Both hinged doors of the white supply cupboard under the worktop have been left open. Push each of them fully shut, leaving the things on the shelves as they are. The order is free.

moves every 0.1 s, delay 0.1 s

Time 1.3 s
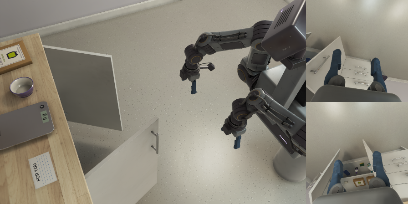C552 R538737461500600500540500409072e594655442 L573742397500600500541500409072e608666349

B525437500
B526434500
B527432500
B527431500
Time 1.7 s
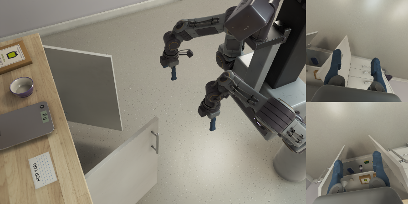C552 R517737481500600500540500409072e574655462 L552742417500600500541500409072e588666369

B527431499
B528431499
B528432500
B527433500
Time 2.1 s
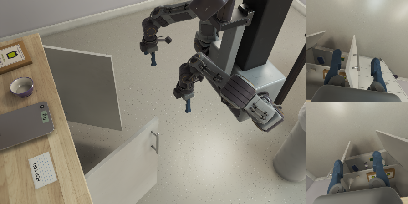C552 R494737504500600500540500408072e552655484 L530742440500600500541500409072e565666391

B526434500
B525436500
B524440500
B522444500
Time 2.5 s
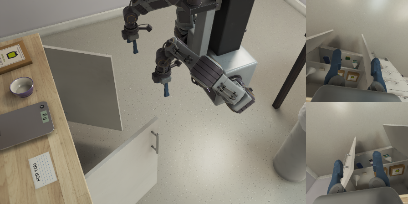C552 R473737525500600500540500408072e530655506 L508741461500600500541500409072e543666412

B521448500
B519452500
B517457499
B515462499
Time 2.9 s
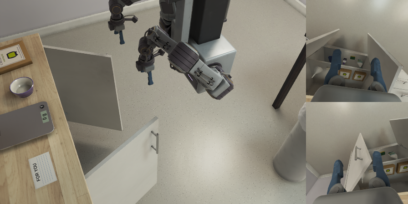C552 R456737541500600500540500408072e513655523 L492741477500600500541500409072e526666429

B513468500
B510474500
B508480500
B505487500
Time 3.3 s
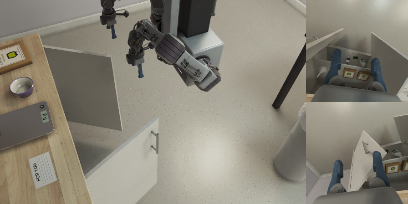C552 R446737551500600500540500408072e502655533 L482741487500600500540500409072e515666440

B503493500
hold
hold
hold
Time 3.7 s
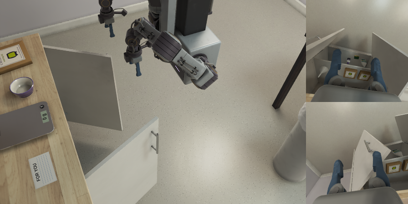C552 R445737553500600500540500408072e499655536 L480742489500600500540500409072e512666443

hold
R499501500499499501460 L500499498500501501460
R493507498496496503460 L501495485500504503460
R486514496493492507460 L503489468501507507460
R480518495490490509500 L505485451501510510500
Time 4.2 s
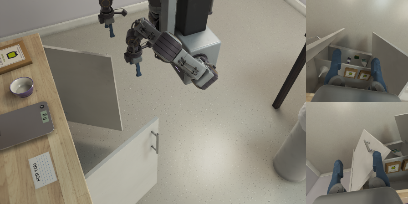C552 R444738553499600498541499409072e499654537 L480741487499600500539500408071e513666442

R477518495489489511460 L507483440501513512460
R476518496489488511460 L508484434501514513460
R475517496489488511460e472505516 L509486432501515514460
R475517496489488511460e469509514 L509490431500515514461
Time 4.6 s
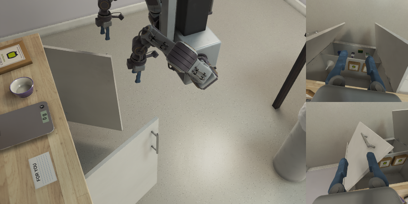C552 R437744551489598486553494415042e491655542 L482736469485599503525507404039e527664424

R475517496489488511467e468510516 L510493431500515514500
R475517497489488511500e468511522 L510496431500515514500
R476518497488488511500e469513527 L511499431500515514500
R477519497488488511500 L511504431500515514500
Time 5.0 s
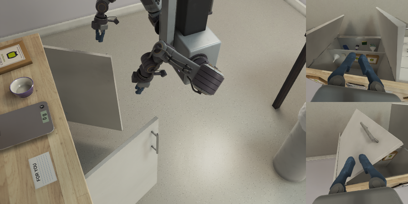C552 R428750550480594471566490425006e480658548 L485733445470595509506511401003e547673406

R479520496488488511500 L511509432500515514500
R480521496488488511500 L510515434500515514500
R481522495488488512500 L509521435500514514500
R483524494489488512500 L507529438500514514500
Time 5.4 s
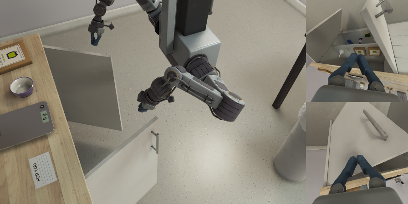C552 R421757548475586455577489437000e470664559 L488735422456588517486512402000e565693394

R485524494489488511500 L507536442500514514500
R488525493489488511500 L505545448500515514500
R490525492488488511500 L503552455500515514500
R492526491488488511500 L499559465500514514500e512524503
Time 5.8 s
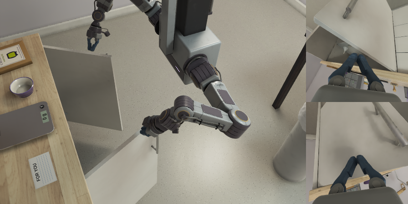C552 R415765546472575440586492450000e460674569 L490745402446580527467510406000e574714392

R493525489488489511500 L495563476500514514500e505511502
R494520483490493510500 L488562492500513514500e497501499
R495514476491498508500 L482556506500511513500
R494508468493504506500 L476538520500502511500
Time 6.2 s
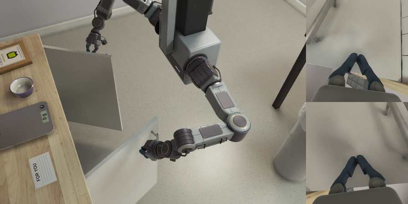C552 R413773542472563428593498462000e453687576 L488766393440570539449504414000e576719393

R493503463494509504500 L471519529501493508500
R490501458495513503500 L463505535502485507500
R487499452495515503500 L456500537503481506500
R481499449495517503500 L447499537503478507500
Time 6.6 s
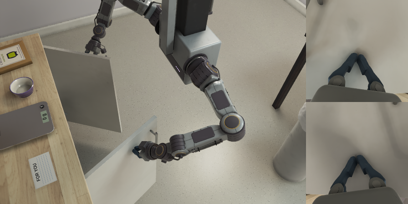C552 R410776531463556426589500455000e451691574 L479776402432563538451500413000e571717391

R478498448495518503500 L442499537503477508500
R474499449495518504500 L438498533503476509500
R471499451495518504500 L435499530503477509500
R468499453495518505500 L433499524502477509500
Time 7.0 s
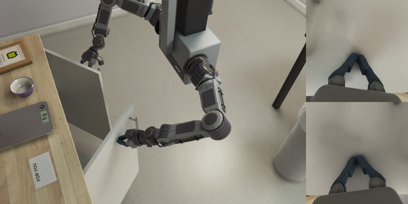C552 R403776514446550432578500438000e448693564 L460776414419556520476499403000e552709389

R466498456495518505500 L431499520501477509500
R465498460496517505500 L430499513501477509500
R466498465496516504500 L431499508500478509500e437516530
R467498470497515504500 L435499502500479508500
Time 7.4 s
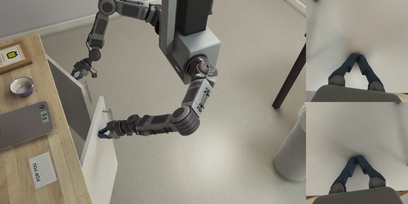C552 R391776498431543442564500423000e446697552 L437776420412548498502499400000e526710395

R469498475497514504500 L441499498499480507500
R472499479498513503500 L448498494499482506500
R474499483498511503500 L454499492499484506500
R478500486498509502500 L462499491499487505500
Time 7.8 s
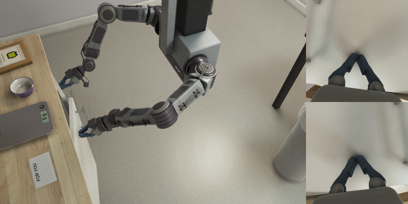C552 R380775489420538453551500414000e446704544 L416775420411540477525500403000e509717406

R481500489499507502500 L469500492499489504500
R485500491499506502500 L476500493499492502500
R488499493 L482500495499494502500
L490500497
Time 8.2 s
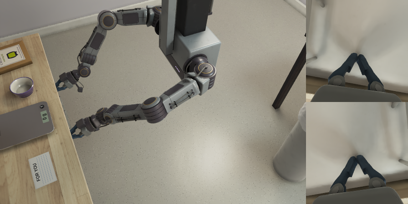C552 R373775485415535460543500410000e446710539 L404775417414535464538500408000e501722416

R497500498500501500500
L499500500
hold
hold
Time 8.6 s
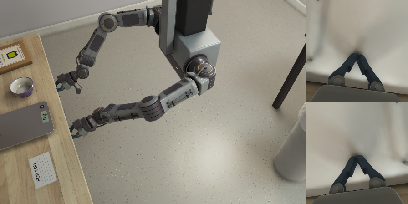C552 R371775484414534462541500409000e446711538 L402775416414534461541500409000e499724418

R508500504500500500540 L508500504500500500540
R517500508500500500540 L517500508500500500540
R531500514500500500540 L531500513500500500540e515493479
R541500518500500500540 L540500518500500500540
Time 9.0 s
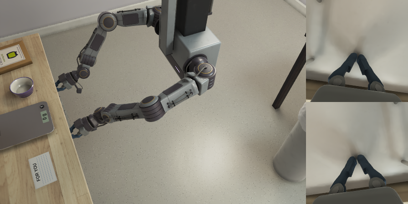C552 R373775485414534462541500409006e446710539 L404775417414534461541500409004e500723417

R549500522500500500540e499478521 L549500522500500500540
R553501524500500500540 L552500524500500500540
R549501522500500500540 L549500522500500500540
R541501519 L541500518500500500534
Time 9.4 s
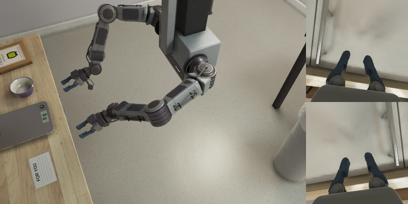C552 R389775492414534462541500409041e446702545 L419775424414534462541500409038e506720409

R525500512 L526500511
R512500506
hold
L500500500
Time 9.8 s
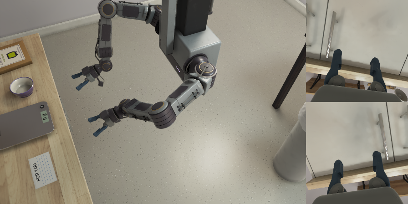C552 R400775497414534462541500409072e446699548 L430775428414534462540500409072e509718406

hold
hold
hold
hold
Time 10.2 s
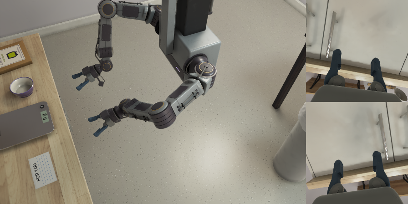C552 R400775497414534462541500409072e446699548 L430775428414534462541500409072e509718406

hold
hold
hold
hold
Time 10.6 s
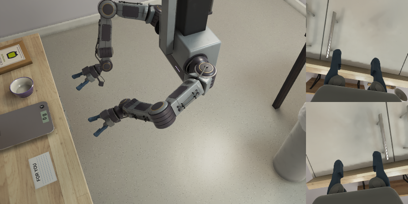C552 R400775497414534462541500409072e446699548 L430775428414534462541500409072e509718406

done
